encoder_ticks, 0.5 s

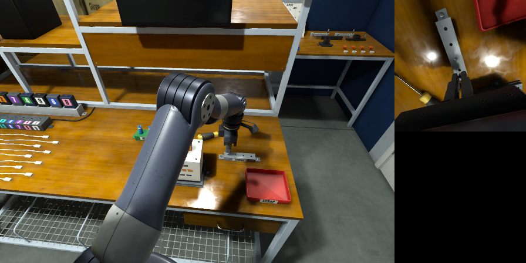R joints 23 59 59 0 63 -114, 592 -222 58, -1 1 -100, -100 -1 1, 8. Torso joints 575. Base. Camera -9 -187 710, 72 11 -68, 13 -99 -3
2309,2721,2721,2053,2760,756,8,575,0,0,2048

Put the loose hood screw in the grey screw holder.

2310,2740,2721,2053,2741,755,0,575,0,0,2048
